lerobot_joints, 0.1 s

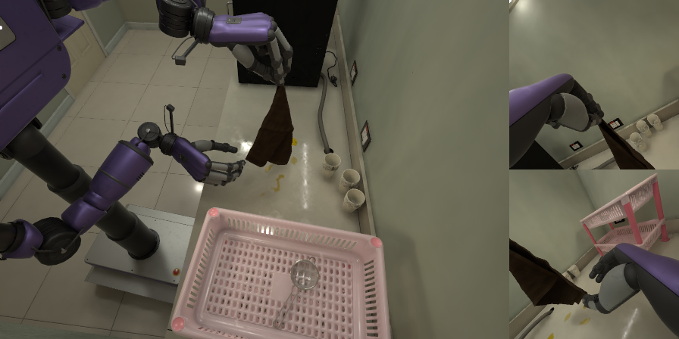R joints 12 -11 -69 88 -63 -81 148, 621 238 218, 76 50 -41, 56 -83 3, 55, tips 26 41 218, 37 122 220, 7 123 219, -22 124 213, -48 127 191. L joints 76 59 -77 137 15 -89 83, 755 350 535, 54 10 -84, -83 -14 -55, 0, tips 24 -74 217, 42 -85 219, 10 -91 219, -18 -75 98, -39 -73 89. Torso joints 749. Camera 837 -336 1031, -13 54 -83, 98 21 -1
{"right_j1.pos": 11.7, "right_j2.pos": -10.9, "right_j3.pos": -69.2, "right_j4.pos": 88.0, "right_j5.pos": -62.9, "right_j6.pos": -81.3, "right_j7.pos": 148.1, "right_grip.pos": 33, "right_thumb_x.pos": 25.9, "right_thumb_y.pos": 41.4, "right_thumb_z.pos": 217.6, "right_index_x.pos": 36.6, "right_index_y.pos": 122.1, "right_index_z.pos": 219.7, "right_middle_x.pos": 7.2, "right_middle_y.pos": 123.1, "right_middle_z.pos": 218.9, "right_ring_x.pos": -21.7, "right_ring_y.pos": 123.6, "right_ring_z.pos": 212.8, "right_little_x.pos": -48.4, "right_little_y.pos": 126.9, "right_little_z.pos": 191.0, "left_j1.pos": 76.3, "left_j2.pos": 58.7, "left_j3.pos": -77.1, "left_j4.pos": 136.5, "left_j5.pos": 15.3, "left_j6.pos": -89.0, "left_j7.pos": 83.3, "left_grip.pos": 0, "left_thumb_x.pos": 24.1, "left_thumb_y.pos": -74.0, "left_thumb_z.pos": 217.4, "left_index_x.pos": 41.5, "left_index_y.pos": -84.6, "left_index_z.pos": 218.7, "left_middle_x.pos": 9.7, "left_middle_y.pos": -90.9, "left_middle_z.pos": 219.3, "left_ring_x.pos": -17.8, "left_ring_y.pos": -75.2, "left_ring_z.pos": 98.2, "left_little_x.pos": -38.6, "left_little_y.pos": -73.0, "left_little_z.pos": 89.0, "t1.pos": 748.7}

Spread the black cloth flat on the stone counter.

{"right_j1.pos": 16.3, "right_j2.pos": -11.8, "right_j3.pos": -70.8, "right_j4.pos": 84.1, "right_j5.pos": -58.4, "right_j6.pos": -83.0, "right_j7.pos": 151.3, "right_grip.pos": 33, "right_thumb_x.pos": 26.0, "right_thumb_y.pos": 41.2, "right_thumb_z.pos": 217.6, "right_index_x.pos": 36.6, "right_index_y.pos": 122.1, "right_index_z.pos": 219.7, "right_middle_x.pos": 7.2, "right_middle_y.pos": 123.1, "right_middle_z.pos": 218.8, "right_ring_x.pos": -21.7, "right_ring_y.pos": 123.6, "right_ring_z.pos": 212.8, "right_little_x.pos": -48.4, "right_little_y.pos": 127.0, "right_little_z.pos": 191.0, "left_j1.pos": 76.4, "left_j2.pos": 58.7, "left_j3.pos": -77.1, "left_j4.pos": 136.5, "left_j5.pos": 15.5, "left_j6.pos": -88.8, "left_j7.pos": 83.2, "left_grip.pos": 0, "left_thumb_x.pos": 29.6, "left_thumb_y.pos": -107.5, "left_thumb_z.pos": 203.6, "left_index_x.pos": 36.9, "left_index_y.pos": -71.0, "left_index_z.pos": 212.9, "left_middle_x.pos": 9.1, "left_middle_y.pos": -74.6, "left_middle_z.pos": 210.8, "left_ring_x.pos": -18.1, "left_ring_y.pos": -75.4, "left_ring_z.pos": 98.3, "left_little_x.pos": -37.5, "left_little_y.pos": -72.5, "left_little_z.pos": 89.3, "t1.pos": 748.3}
